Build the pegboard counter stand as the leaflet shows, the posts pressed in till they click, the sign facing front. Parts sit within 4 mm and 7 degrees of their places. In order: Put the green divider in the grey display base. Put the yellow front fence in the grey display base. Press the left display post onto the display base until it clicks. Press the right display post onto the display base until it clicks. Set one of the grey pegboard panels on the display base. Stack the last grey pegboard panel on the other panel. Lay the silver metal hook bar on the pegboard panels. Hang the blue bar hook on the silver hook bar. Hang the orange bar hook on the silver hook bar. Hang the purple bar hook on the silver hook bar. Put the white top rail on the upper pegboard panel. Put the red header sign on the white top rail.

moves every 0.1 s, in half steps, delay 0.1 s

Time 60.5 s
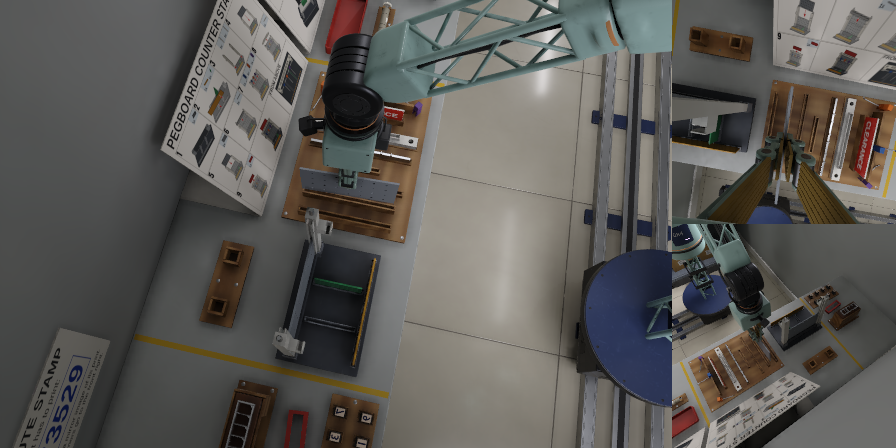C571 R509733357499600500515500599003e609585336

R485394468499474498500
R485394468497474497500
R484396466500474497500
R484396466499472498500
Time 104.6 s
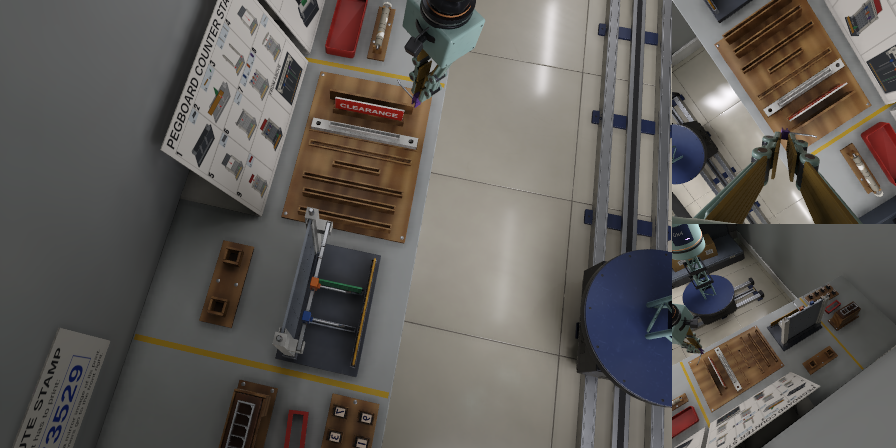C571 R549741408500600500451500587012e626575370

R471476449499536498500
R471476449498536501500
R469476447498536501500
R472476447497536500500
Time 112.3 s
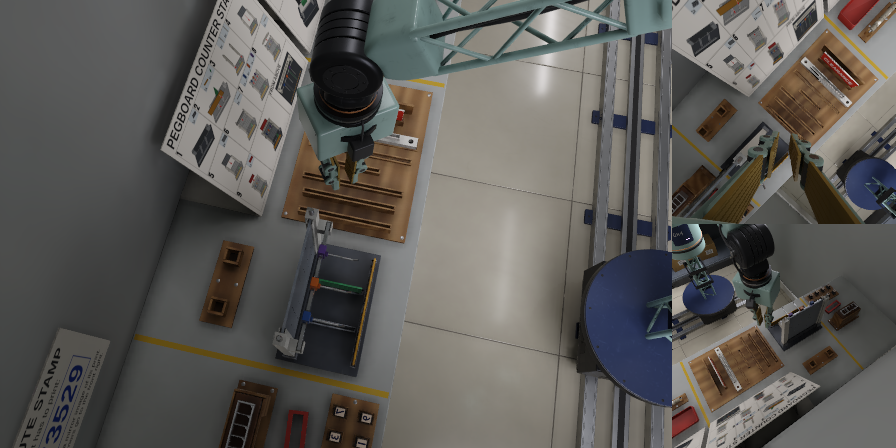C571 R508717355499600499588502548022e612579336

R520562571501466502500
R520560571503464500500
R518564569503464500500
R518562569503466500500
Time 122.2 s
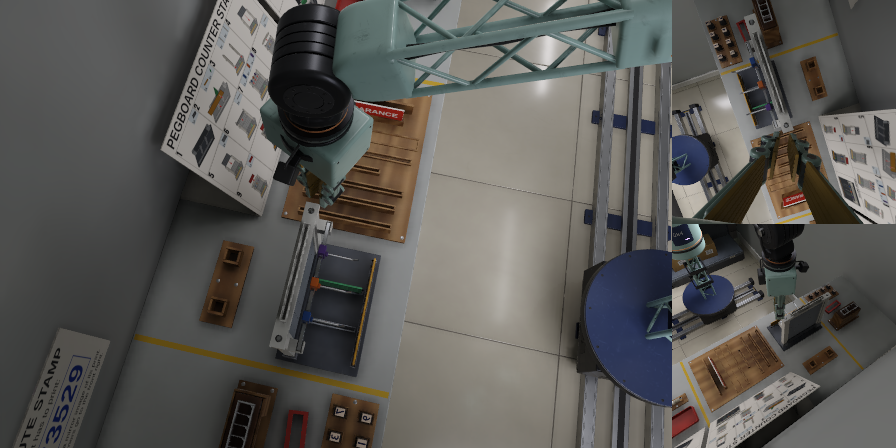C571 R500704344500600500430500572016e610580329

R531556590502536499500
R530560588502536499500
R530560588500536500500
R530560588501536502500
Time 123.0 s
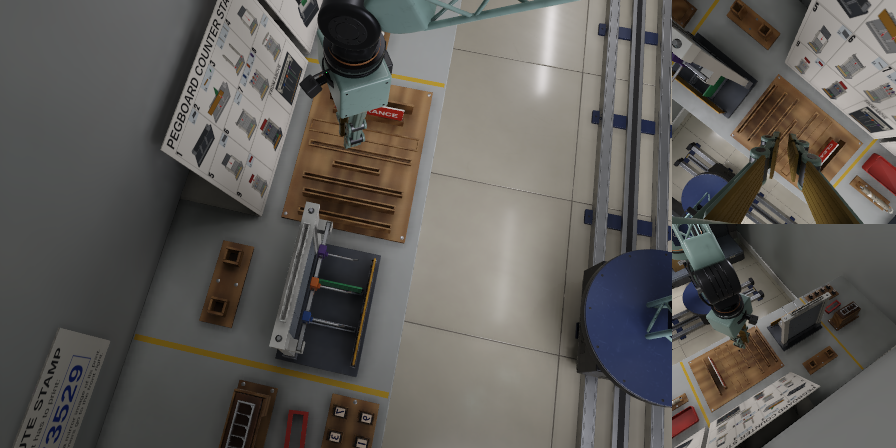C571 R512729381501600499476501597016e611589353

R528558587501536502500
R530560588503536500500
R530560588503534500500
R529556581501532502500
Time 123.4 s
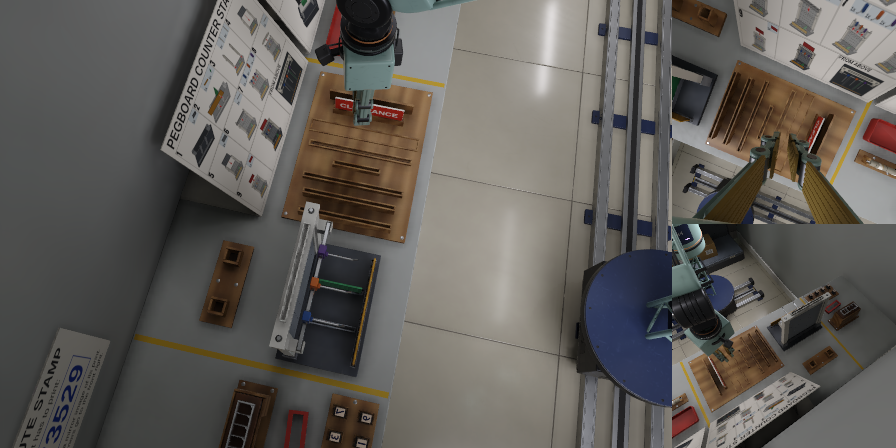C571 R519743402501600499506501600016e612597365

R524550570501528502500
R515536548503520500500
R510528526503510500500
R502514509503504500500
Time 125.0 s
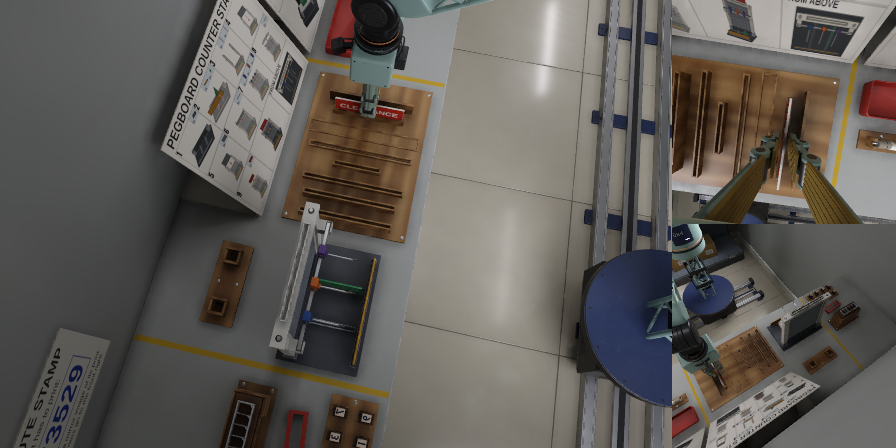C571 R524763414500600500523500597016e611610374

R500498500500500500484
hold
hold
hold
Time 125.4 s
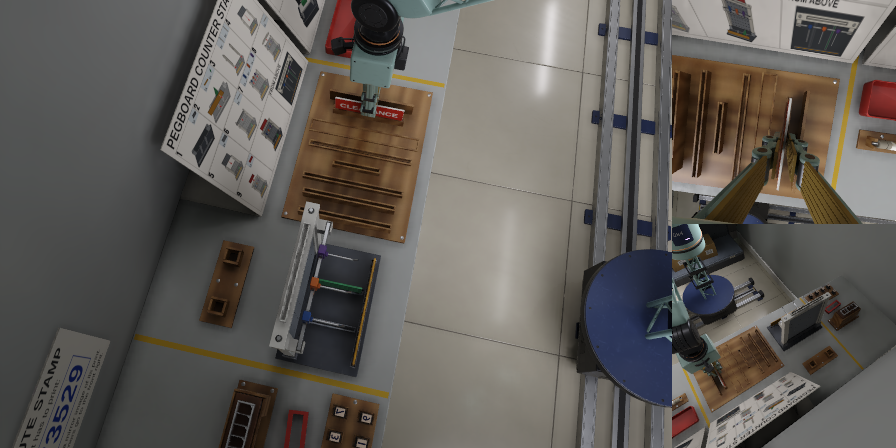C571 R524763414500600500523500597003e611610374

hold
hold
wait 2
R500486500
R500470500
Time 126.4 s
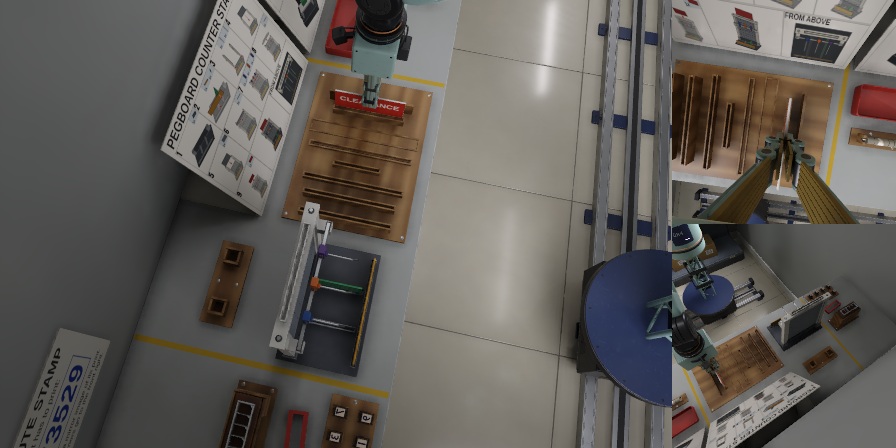C571 R523752412499600500520500598003e613601372

R480442443500478497500
R476434430500472497500
R475428426499470498500
R474428425499468498500
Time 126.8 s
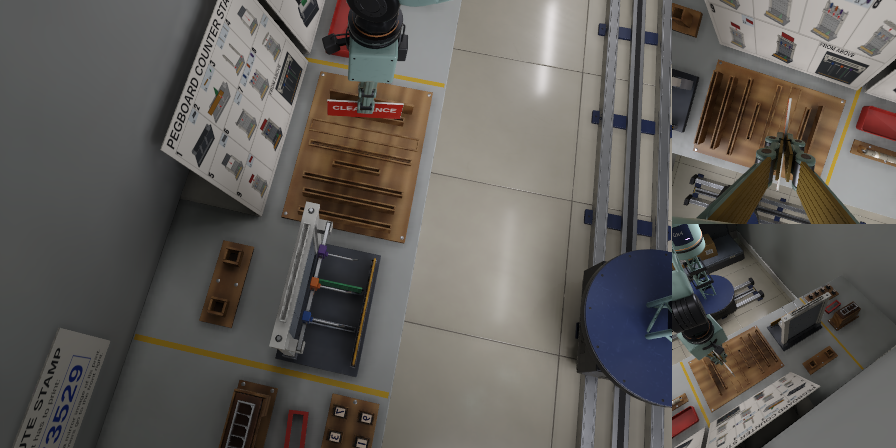C571 R518738398499600501501499600003e613592362

R474430425499468498500
R474428425499470498500
R474428425499470498500
R475428426499468498500
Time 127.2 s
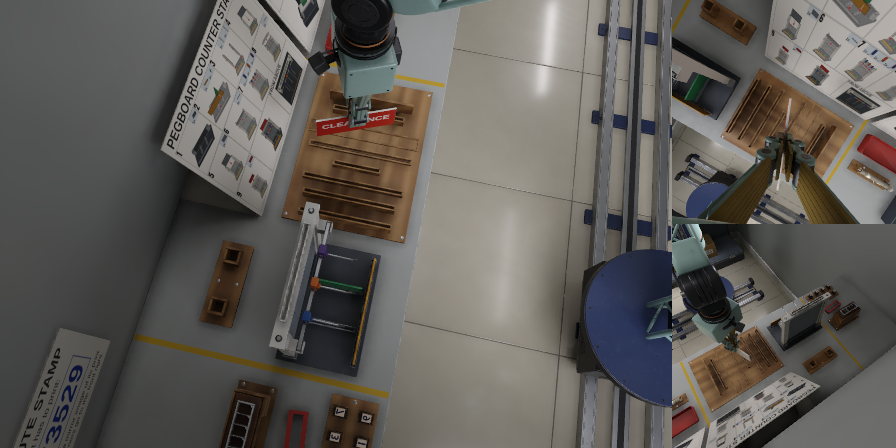C571 R512720379499600501474499596003e614583350

R474430425497468500500
R474430425497470500500
R474430425499470498500
R474430425499468498500
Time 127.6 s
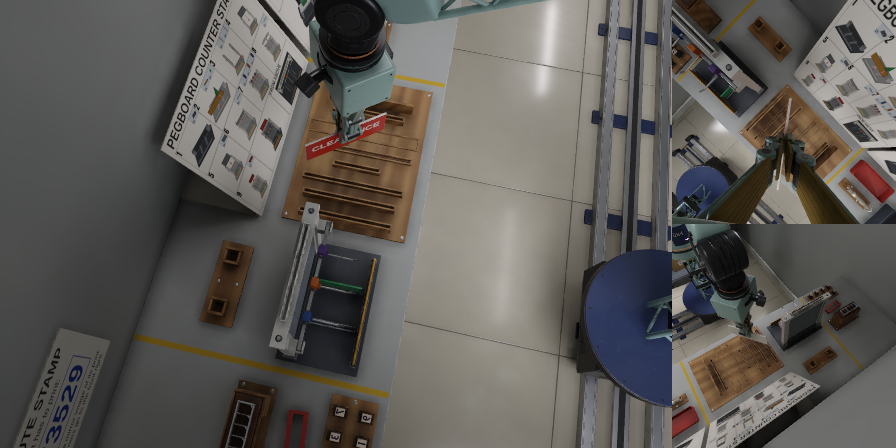C571 R507706365499600501454499589003e614577340

R474432422499468498500
R472440420499468498500
R471452416499466498500
R470466412499464498500
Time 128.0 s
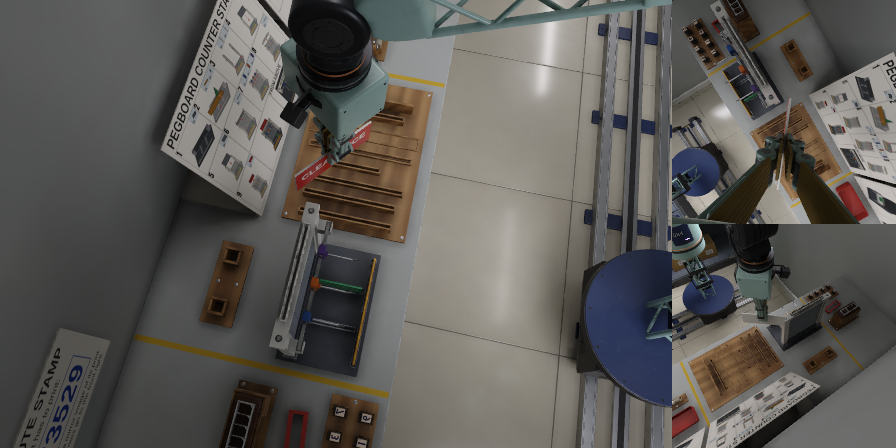C571 R501693347500600501433499574003e613575330

R470482412497464500500
R467494411497464500500
R467500411498464501500
R469502413498464501500
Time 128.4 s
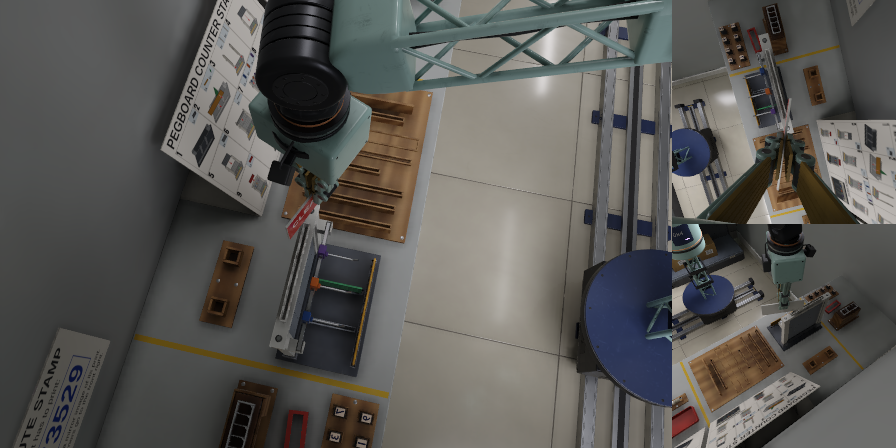C571 R494690328500600500415500553003e609581319

R470502412498464501500
R470504414498466501500
R475502426498470501500
R481504442498476501500
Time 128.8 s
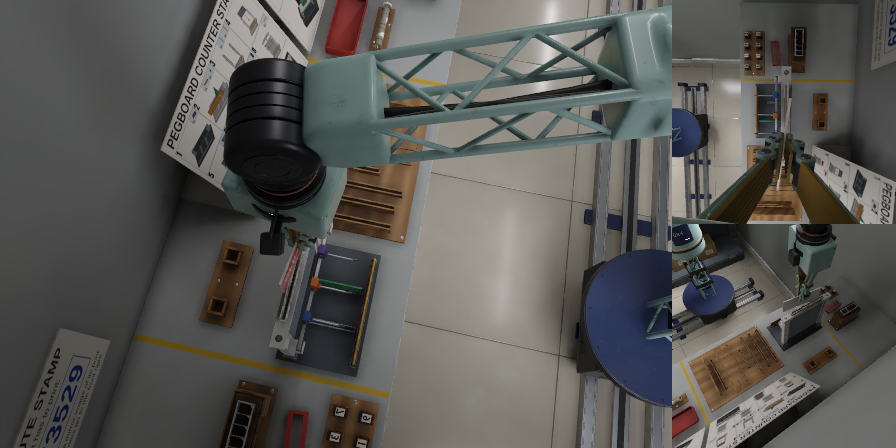C571 R488690310500600501404500529003e605589309

R487510467498486501500
R494518484497494500500
R499514496
R500504500498500501500
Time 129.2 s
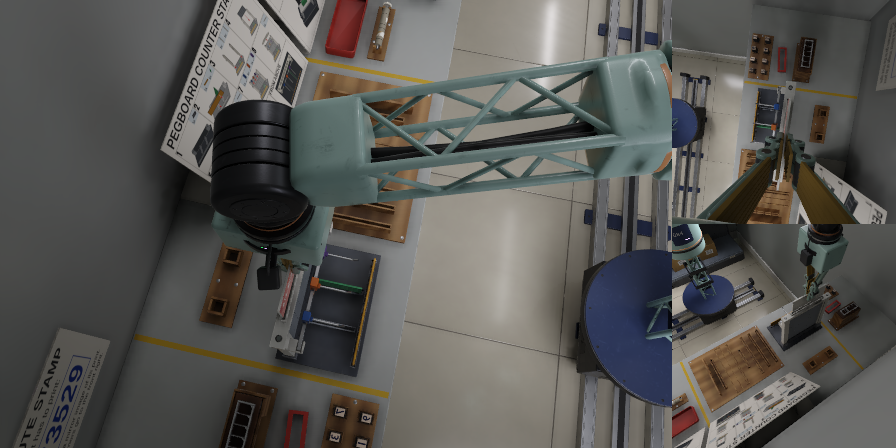C571 R486693305500600500403500523003e603593307

hold
R500498500
hold
R500502500
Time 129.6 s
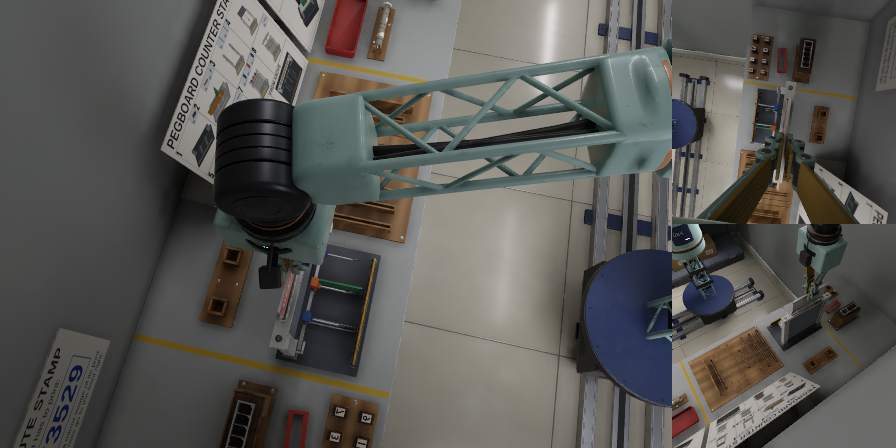C571 R486692305500600500403500523003e604592307

R500508500
R498510501502500499500
R498508501
R499510498
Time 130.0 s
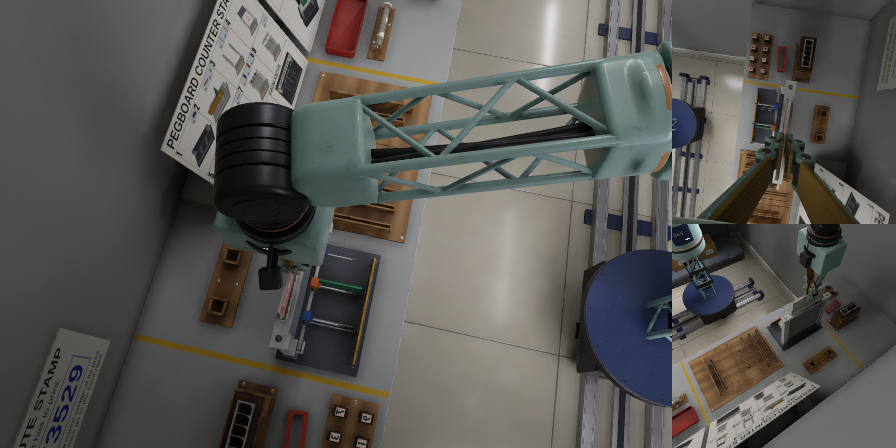C571 R486694305500600500403500523003e603593307

R502510499
R500510500
R500510500
R500510500
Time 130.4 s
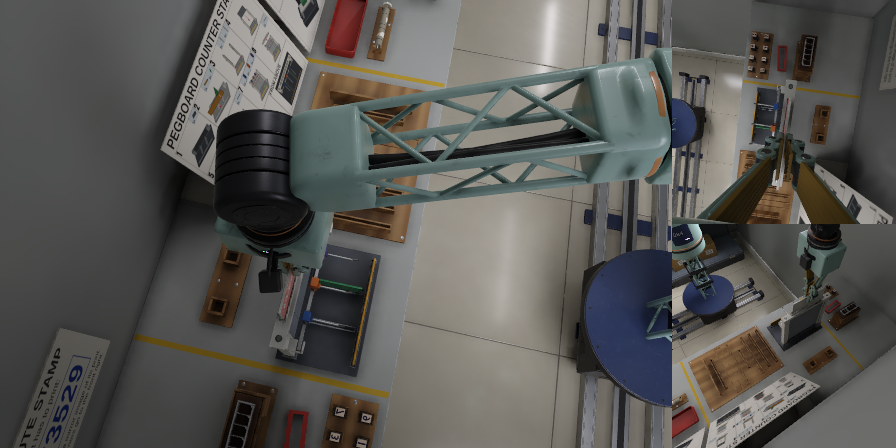C571 R486697305500600500403500523003e603594306

R500510500500500500510
R500504500500500500508
hold
hold
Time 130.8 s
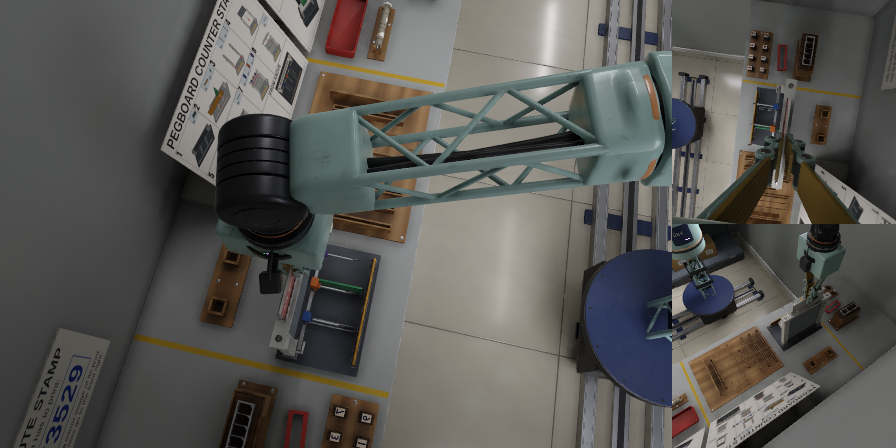C571 R486698305500600500403500523014e602594306

hold
hold
hold
hold
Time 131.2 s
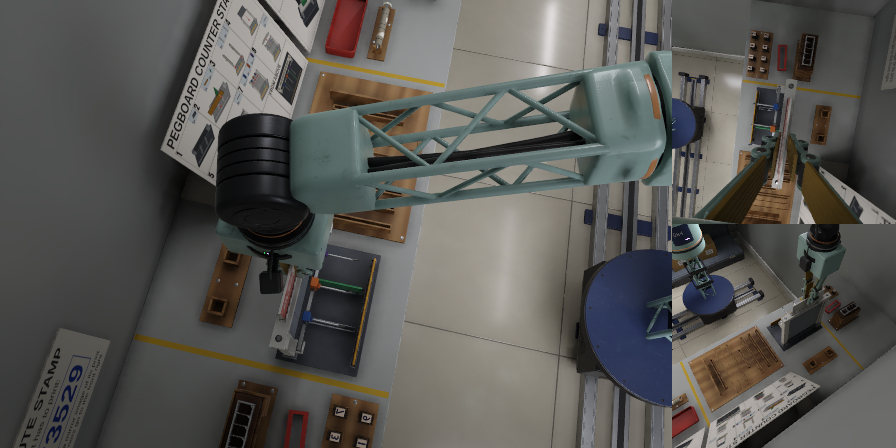C571 R486698305500600500403500523014e603594306

hold
R500486500
R500472500
R500464500
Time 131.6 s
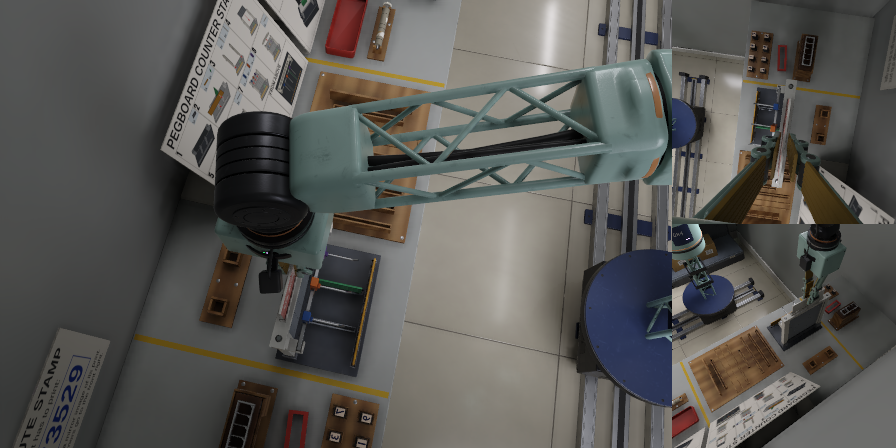C571 R486694305500600500403500523014e603593306

R504464499
R517466495
R533462492499500498540
R545458490499500498540
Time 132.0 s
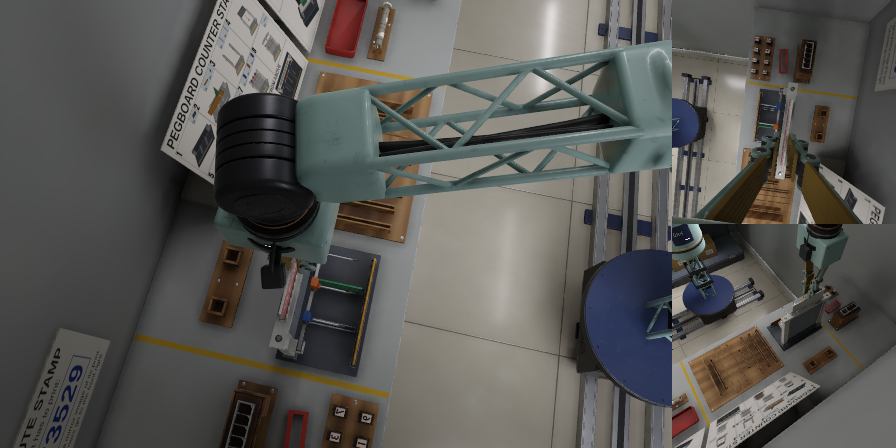C571 R490687304500600500403500523014e606585306

R547456490500500500540
R540462491500500500540
R524474494500500497540
R509490498500500497533
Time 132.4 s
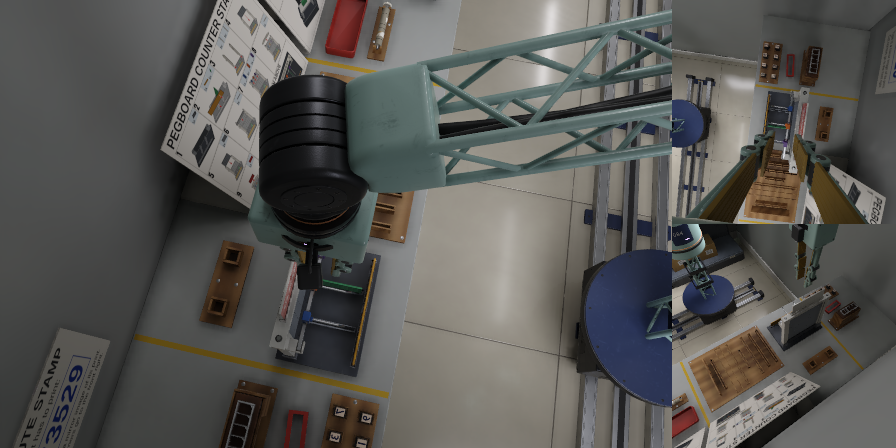C571 R498679302499600500403499523052e614571305

hold
hold
hold
hold
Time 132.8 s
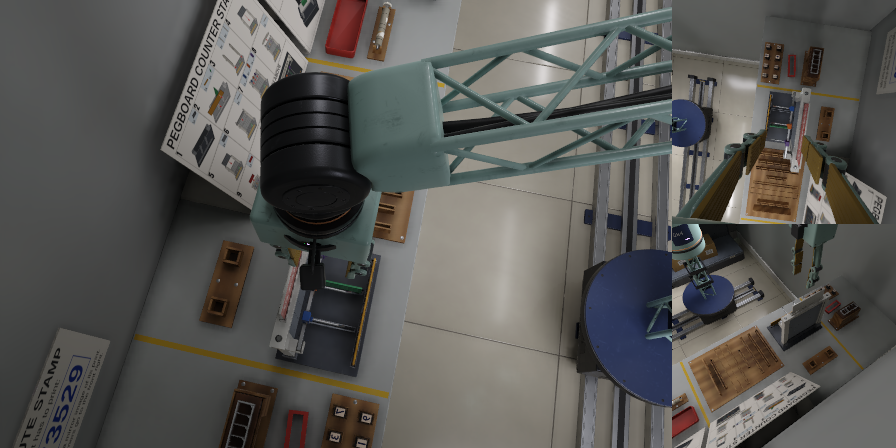C571 R498679302500600500403500523070e614571305

hold
hold
hold
hold
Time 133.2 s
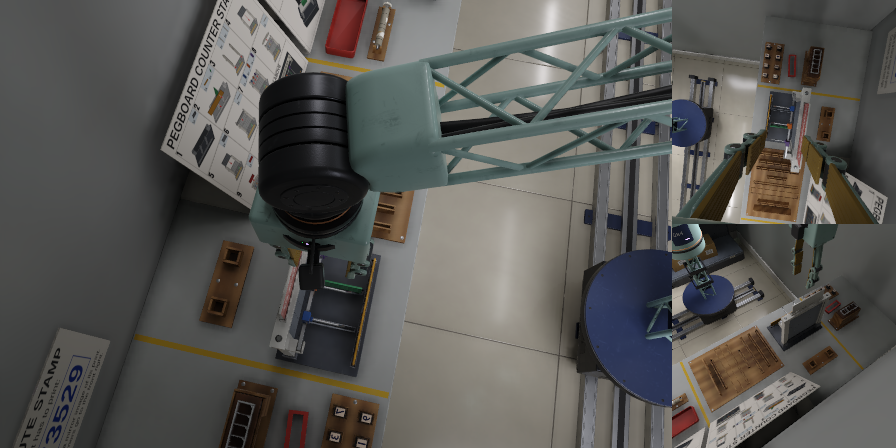C571 R498679302500600500403500523070e614572305

hold
hold
hold
hold
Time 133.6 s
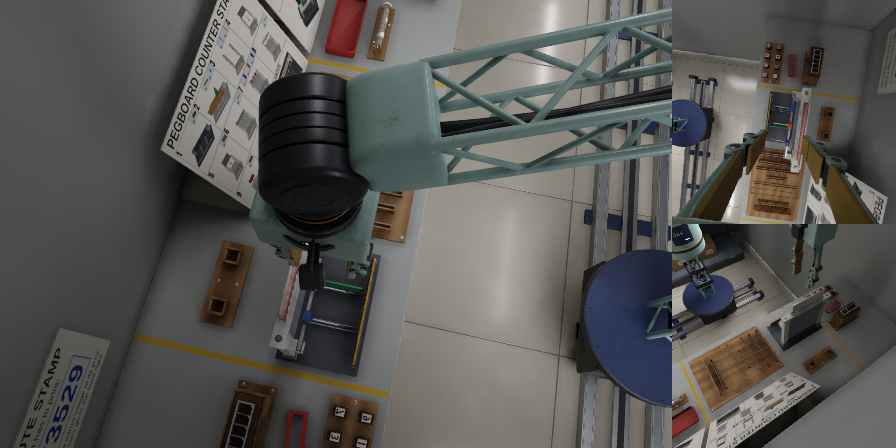C571 R498679302500600500403500523070e614572305

done
